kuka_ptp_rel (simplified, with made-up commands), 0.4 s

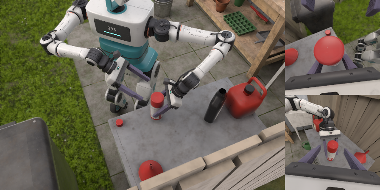R joints 93 0 -75 84 -76 51 -15, 387 276 244, -9 82 -57, 99 11 0, 100. L joints 72 98 -71 118 -62 64 -48, 387 336 98, 27 -51 -81, -88 -47 0, 65. Torso joints 371. Camera 948 532 1121, -50 -23 -83, -39 92 -2

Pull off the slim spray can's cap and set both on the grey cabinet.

L: PTP_REL {A1 -0.20, A2 -0.51, A3 -0.17, A4 0.06, A5 0.91, A6 0.40, A7 -2.02}
L: GRIP(54.7)
